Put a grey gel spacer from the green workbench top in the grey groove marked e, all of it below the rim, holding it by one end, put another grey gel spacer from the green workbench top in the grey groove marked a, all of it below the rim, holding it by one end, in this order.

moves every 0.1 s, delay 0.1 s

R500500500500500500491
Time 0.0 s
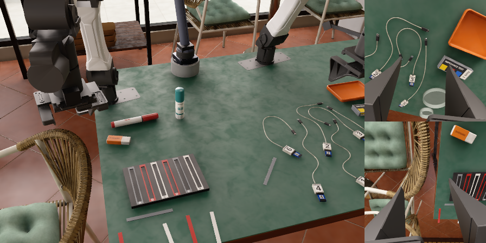C538 R442615404500600503590499543075 L614623463499600502590500543075

R508503495500494499500
R521508487499485498490
R536515477498475496500
R546521470498467495491
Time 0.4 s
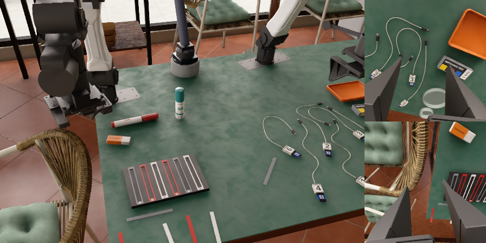C538 R447617401502600502584497555056 L614623463499600502590500543075

R552526465498462494500
R553530464498461494491
R554532465498461494500
R555533465498461494482
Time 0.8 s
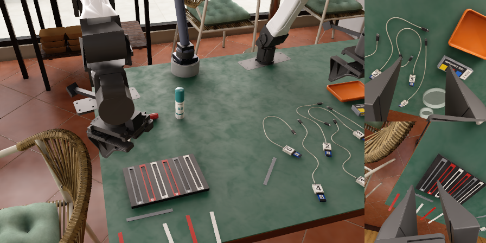C538 R469628385509600502540494591038 L614623463499600502590500543075

R555533465498461494500
R554535465498461495500
R548531471499466495500
R537524479499475496500
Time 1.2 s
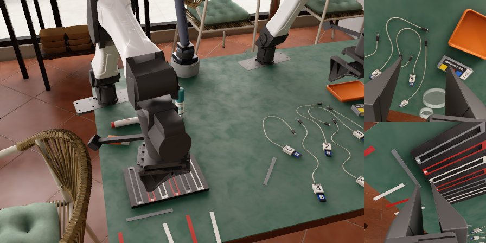C538 R490641372515599506490496599020 L614623463499600502590500543075

R523515488500484498500
R511508494
hold
hold
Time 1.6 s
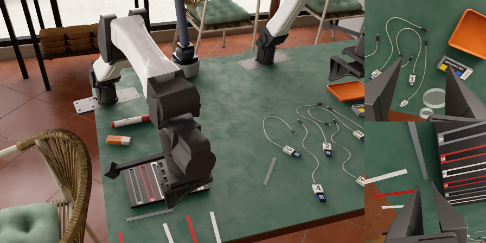C538 R495644369515599508476496597020 L614623463499600502590500543075

R501503500
R501508500500499499500
R500515501501499499500
R501517503
R502514501
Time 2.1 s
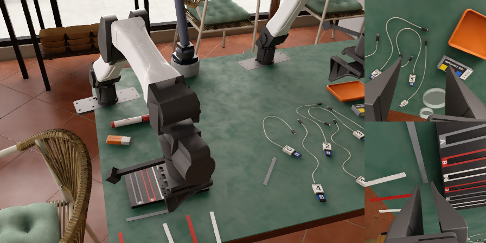C538 R496648369516598508475496597020 L614623463499600502590500543075

R500512500
R500511500
hold
hold
R500510500501500500480
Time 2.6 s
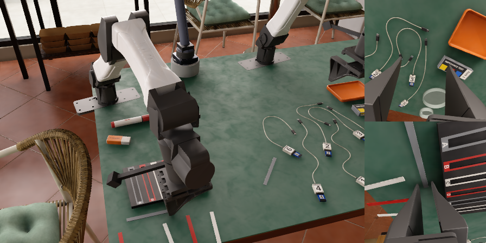C538 R496650369516598508475497597021 L614623463499600502590500543075

R500510501
hold
hold
R501509499
R501501499
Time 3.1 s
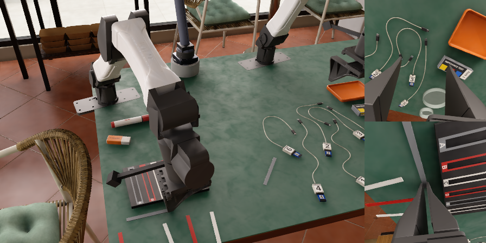C538 R496650369516598508475496597007 L614623463499600502590500543075

R501492499
R501486499
R500485499
R500491500
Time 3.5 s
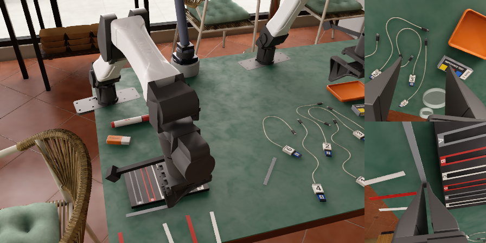C538 R495645369516598508475496597007 L614623463499600502590500543075

hold
hold
hold
R503500502499510500506
R505499505498522500500
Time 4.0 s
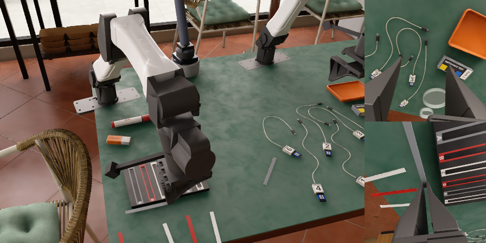C538 R496644369516598508476496597007 L614623463499600502590500543075

R507497509497533500500
R509494510495540501500
R511492511494544501500
R511493511494544500500
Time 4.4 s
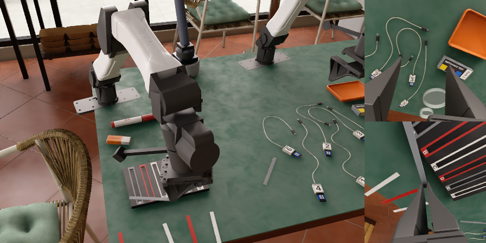C538 R499643373516599496523501597007 L614623463499600502590500543075

R510495511494544500500
R509496511495544500500
R509500512495545500500
R509502512495543500500
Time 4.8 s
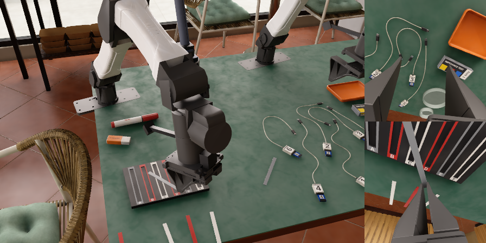C538 R502642377508598481575507566007 L614623463499600502590500543075

R507503510495535501500
R506502506496525500500
R503500503498514500500
hold
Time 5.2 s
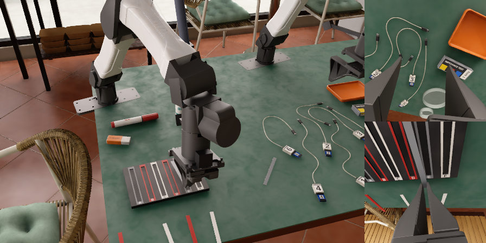C538 R505644380497597474596510527007 L614623463499600502590500543075

hold
hold
R500502502
R500505504
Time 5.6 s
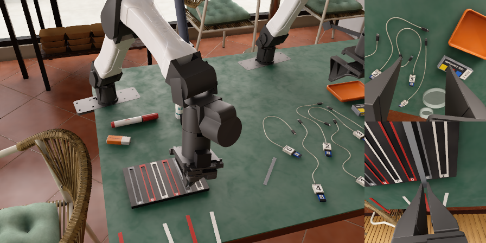C538 R505644381497597474596510525007 L614623463499600502590500543075

R500506505
R502504505
R502503504
R502502504
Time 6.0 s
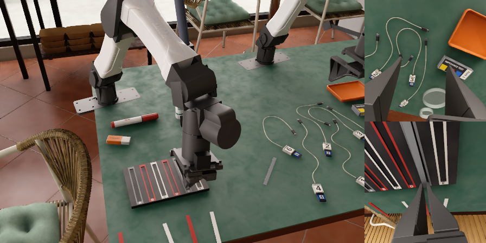C538 R505647383497597474596510526007 L614623463499600502590500543075

hold
hold
hold
R502501502
R502502502500500500510
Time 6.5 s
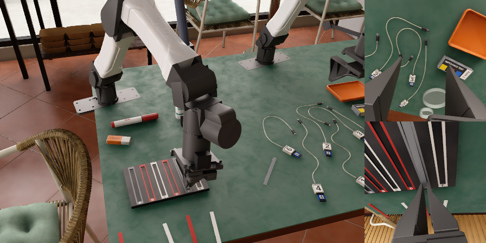C538 R505648383496597474596511526007 L614623463499600502590500543075

R501501501500500500506
R502500501
hold
hold
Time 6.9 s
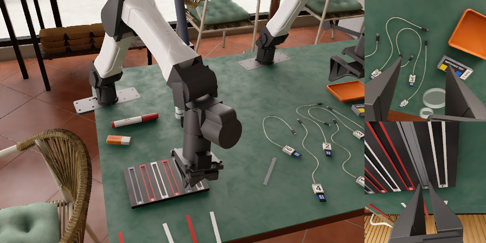C538 R505648383496596474596511526013 L614623463499600502590500543075

hold
R503488501500500500505
R508478503499499499510
R526479507497496498500
R544488514496494496506
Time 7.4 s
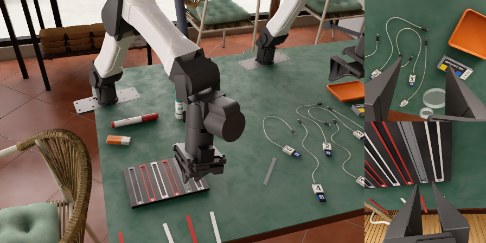C538 R509642384497596473596511528023 L614623463499600502590500543075

R555495517495493495500
R556500517495493495505
R557503515495493495500
R556504515495492496510
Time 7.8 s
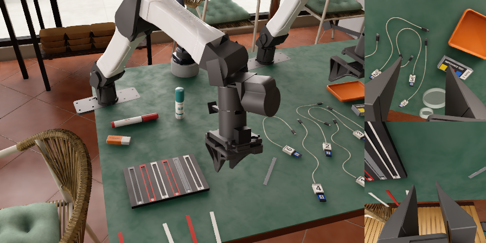C538 R531641391508594466593506537034 L614623463499600502590500543075

R556505515495492496500
R555505516495493496500
R544505514496494496500
R532504511497496497500
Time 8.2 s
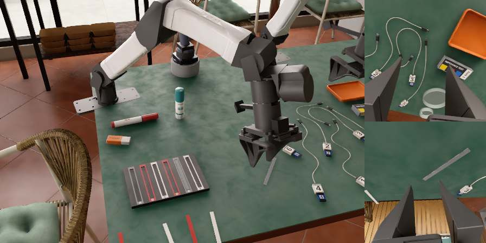C538 R550642396515591462590504544044 L614623463499600502590500543075

R518503507498498499500
R508502502
hold
R500502499500500500500
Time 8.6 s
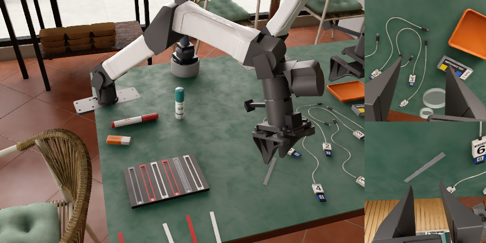C538 R556643398519590460588503547044 L614623463499600502590500543075

R500502499
hold
R499504499
R498510498
R497518499
R497519499500501500500
R498515499
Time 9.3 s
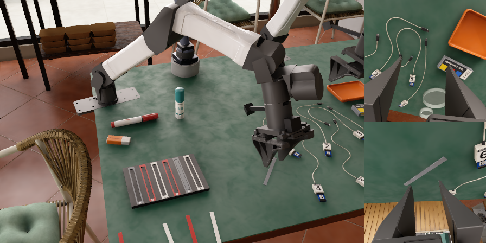C538 R556646398518590460588503547044 L614623463499600502590500543075

R500508498
R499507498
R495507500500503500500
R489507502501505501500
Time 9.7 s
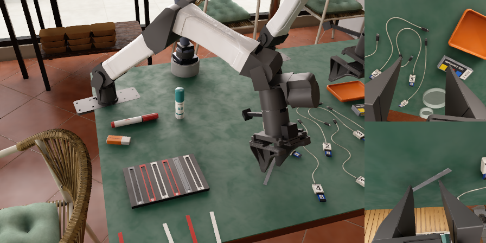C538 R555650398519590460589502546044 L614623463499600502590500543075

R480507505502507502500
R472507507502508503500
R465507508503509505500
R466506506504509505500
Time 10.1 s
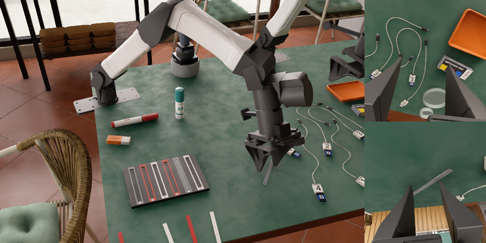C538 R550650399517589458593500538044 L614623463499600502590500543075

R471506504503508504500
R477506504503505504500
R483506504
R486506504502502505500
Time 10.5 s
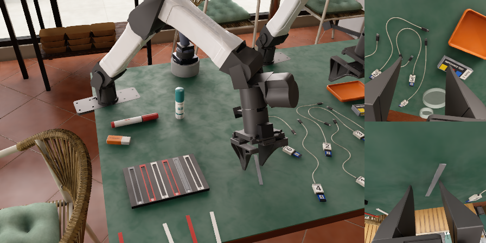C538 R543650399513590459596500530044 L614623463499600502590500543075

hold
hold
R495490497502504503476
R503476490500508501500
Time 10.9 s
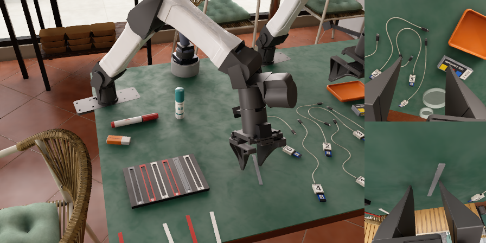C538 R543650399512590458596500528042 L614623463499600502590500543075

R513477473499518499500
R514491462499526500500
R507504470500521501500
hold
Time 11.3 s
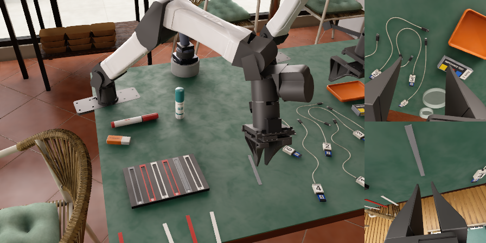C538 R549642388503589455600498503020 L614623463499600502590500543075

hold
R500497498499501499500
hold
hold
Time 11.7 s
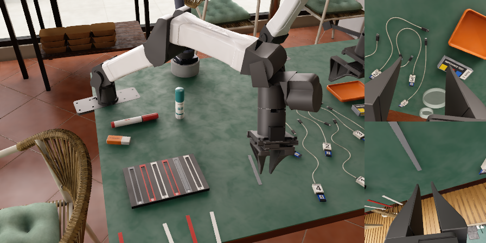C538 R547643387500590456600500499020 L614623463499600502590500543075

R497511500501495501500
R494520500501491501500
R494523501501492502500
R496518500501495501500
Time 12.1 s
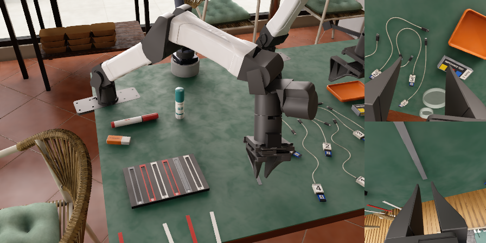C538 R546648388502590457600501506020 L614623463499600502590500543075

R497516499
R499517499
R500516498
hold
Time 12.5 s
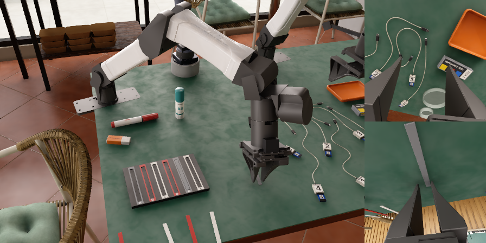C538 R545650388503590457600501510020 L614623463499600502590500543075

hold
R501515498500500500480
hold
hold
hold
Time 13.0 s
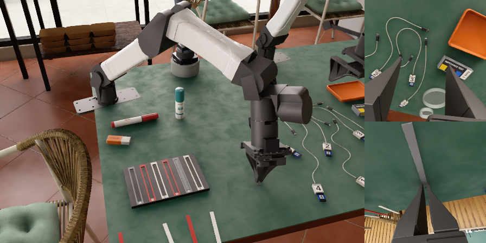C538 R546650388505590456599500510007 L614623463499600502590500543075

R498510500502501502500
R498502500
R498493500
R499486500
